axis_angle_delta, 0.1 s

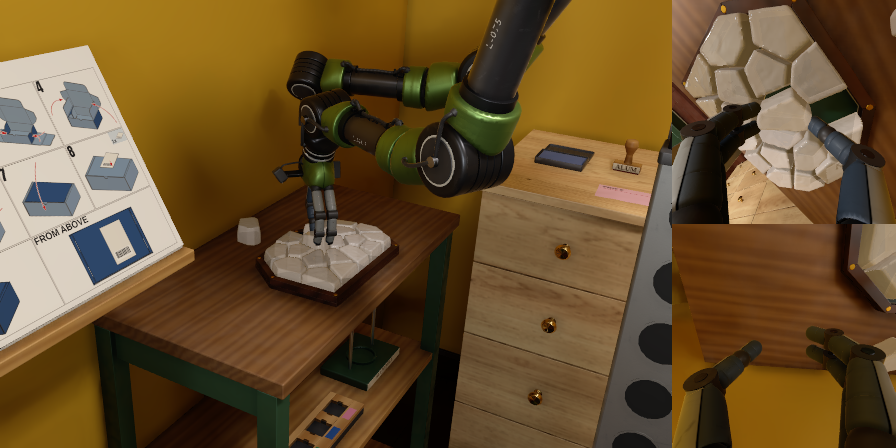R 611 -198 88, 0 -1 -100, -17 98 -1, 48, tips 0 -33 145, 12 32 147, -12 32 147. L 492 1 57, -15 16 -97, 69 -69 -23, 50, tips 0 34 145, 12 -33 146, -12 -33 147. Base. Camera -119 1072 641, 43 -80 -42, -87 -49 4

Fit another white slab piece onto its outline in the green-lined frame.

right position: 0.0 0.0 0.0; gripper: 4.8; thumb: 0.0 0.0 0.0; index: 0.0 -0.1 0.0; middle: 0.0 0.0 0.0
left position: 0.0 0.0 -0.5; rotation: -0.21 -0.96 -0.20 0.1; gripper: 3.5; thumb: 0.0 -1.1 -0.2; index: 0.0 0.8 -0.1; middle: 0.0 0.9 -0.2
base: 0.0 0.0 0.0
